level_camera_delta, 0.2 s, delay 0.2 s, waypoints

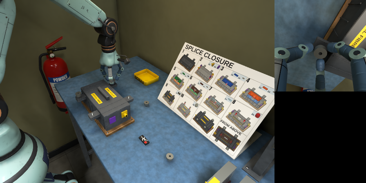R -132 467 726, -1 100 0, -84 0 -55, 30, tips 0 -23 147, 20 11 147, -20 12 146. Base. Camera 581, -1 60 80, 100 2 0

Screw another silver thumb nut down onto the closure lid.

R500502499500500500490t500506500i496498500m504498500 B500500500
